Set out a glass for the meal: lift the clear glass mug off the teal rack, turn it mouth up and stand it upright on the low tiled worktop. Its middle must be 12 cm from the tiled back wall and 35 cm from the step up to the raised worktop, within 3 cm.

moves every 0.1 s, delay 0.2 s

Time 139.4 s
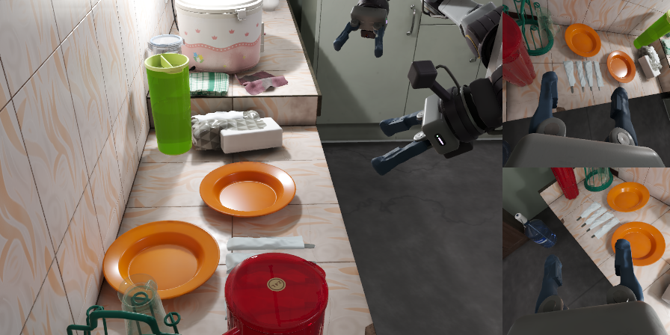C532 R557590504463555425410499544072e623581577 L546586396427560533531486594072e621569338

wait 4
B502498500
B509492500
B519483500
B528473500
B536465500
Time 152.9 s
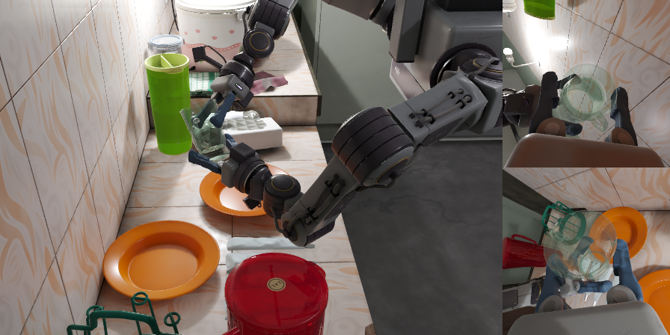C532 R480610459449555434448540575066e530561548 L481621458428486568431500427072e543585395

R474505536507505505500 L532506470e530505469
R471511546508506507500 L533507469e535506467
R470518552509507507500 L531506472e533505472
R472525553509507507500 L523504479
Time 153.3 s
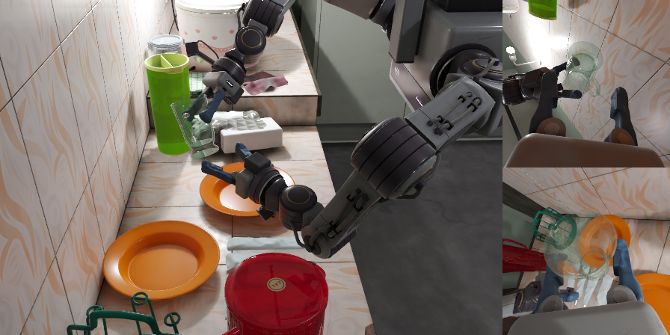C532 R474611467444557440449533579066e530560551 L489622450428486568431500427072e549586388

R475532552509507507500
R479539549509507507500
R482544545509507507500
R485550540510507508500
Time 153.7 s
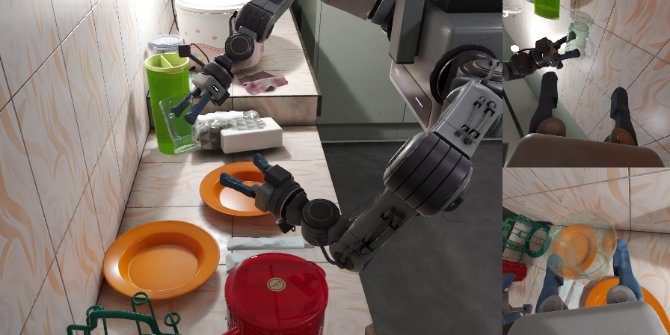C532 R465618483436557449452522585066e531563558 L496624444428486568431500427072e557587381

R488554534510507508500
R492558526509507507500
R494560519507506505500
R497556512505504504500
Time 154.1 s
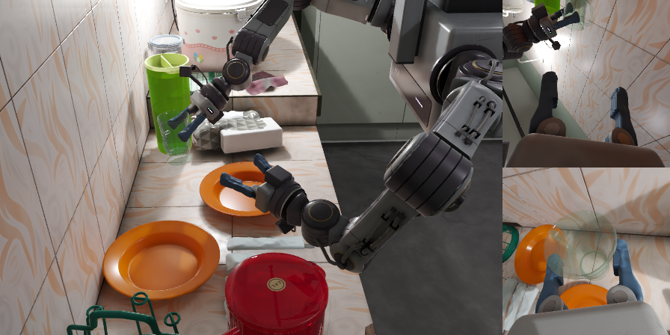C532 R459637498426556462459507591066e529571561 L497624444428486568431500427072e558587381

R499547507
R500536502
R500526501
R500518499
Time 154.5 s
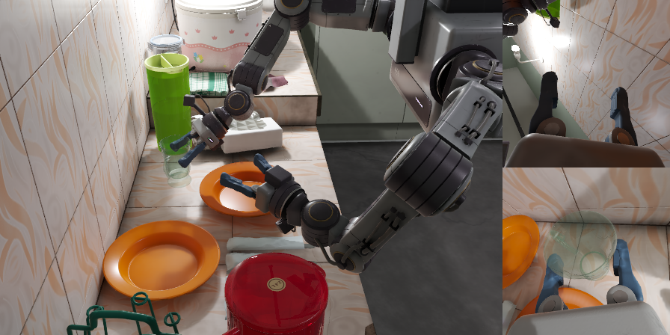C532 R458655502422555469463500593066e527582558 L497624444428486568431500427072e558587381

R500512500
R501508500
hold
hold
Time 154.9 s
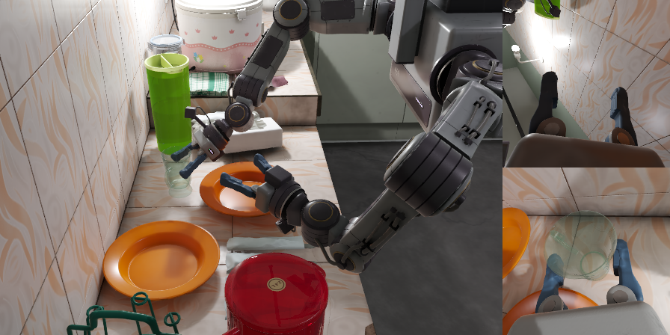C532 R458661502422554469463500593066e527588556 L497624444428486568431500427072e558587381

hold
R500501499500500499510
hold
hold
hold
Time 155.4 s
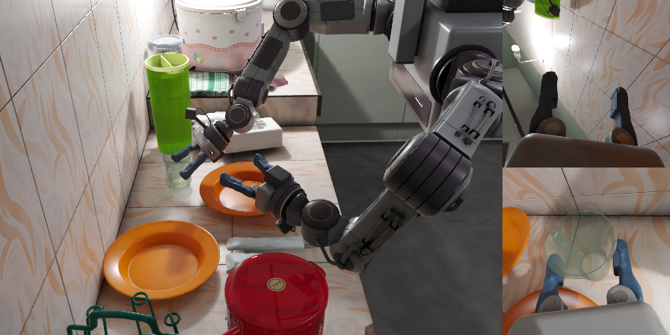C532 R458661503422554469463500593066e527589556 L496624444428486568431500427072e558587381

R504497502
R513490505e501485509
R523481510
R532472513
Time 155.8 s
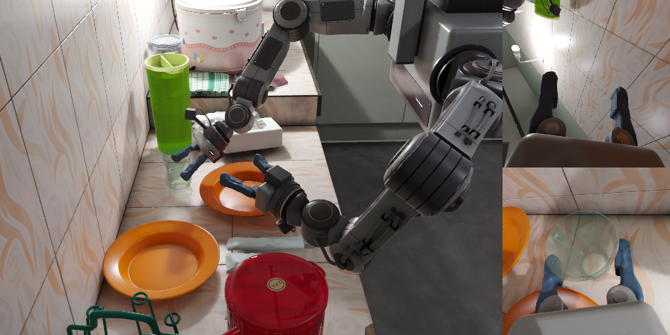C532 R458662502422555469463500593072e527588556 L496624444428486568431500427072e558587381

R538465516
R541459516
R538458515
R532461512
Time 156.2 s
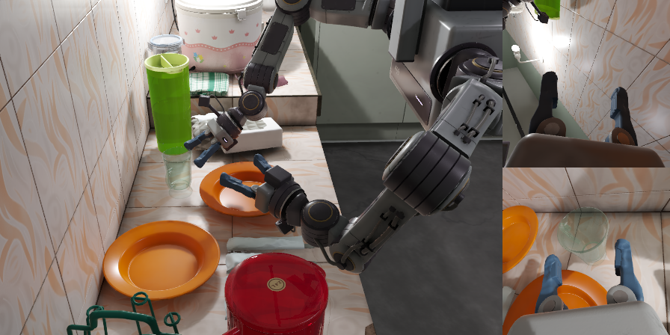C532 R468653506422555469463500593072e528579564 L496624444428486568431500427072e557587381

R523470509
R513482505
hold
hold
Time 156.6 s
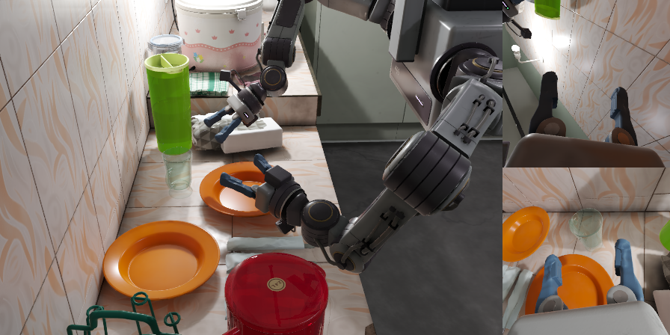C532 R479641511422555469463500593072e534569574 L497624444428486568431500427072e557587381

hold
hold
hold
hold
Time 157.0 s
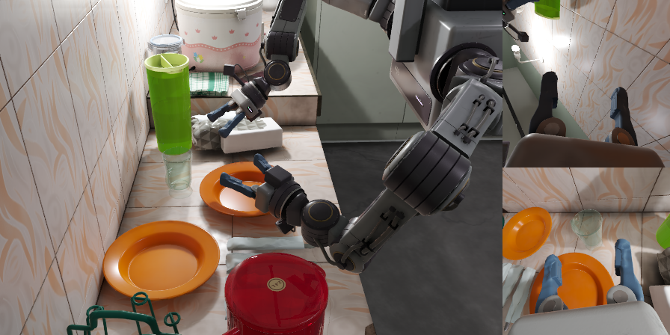C532 R481639511422555469463500593072e535568575 L496624444428486568431500427072e557587381

hold
hold
hold
hold
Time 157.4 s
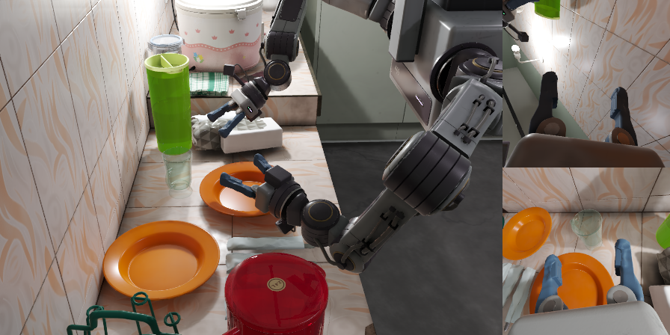C532 R481639511422555469463500593072e535568575 L496624444428486568431500427072e557587381

hold
hold
hold
hold
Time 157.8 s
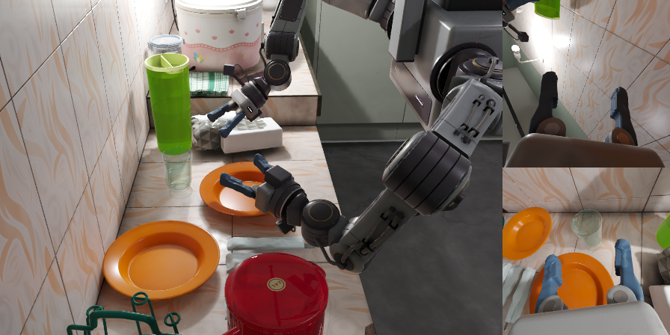C532 R481639511422555469463500593072e535568575 L497624444428486568431500427072e557587381

done
